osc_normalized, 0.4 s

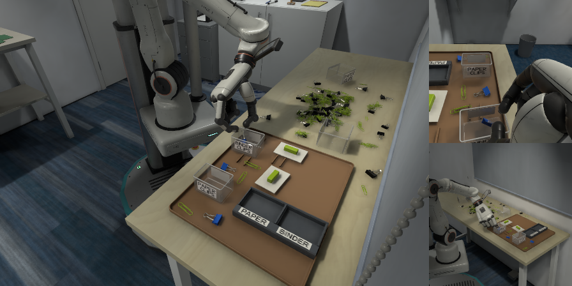R 426 80 62, 47 1 -88, 1 -100 -1, 7, tips 25 46 155, 25 85 157, 9 64 89, -15 61 80, -31 59 72. Camera 941 -272 507, -70 36 -62, 48 88 -3

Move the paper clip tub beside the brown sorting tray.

[0.052, -0.087, 0.136, -0.009, 0.020, 0.048, 0.51, -0.021, -0.113, 0.058, -0.022, 0.126, 0.056, 0.000, -0.005, 0.072, -0.003, -0.013, 0.040, 0.002, -0.021, 0.053]
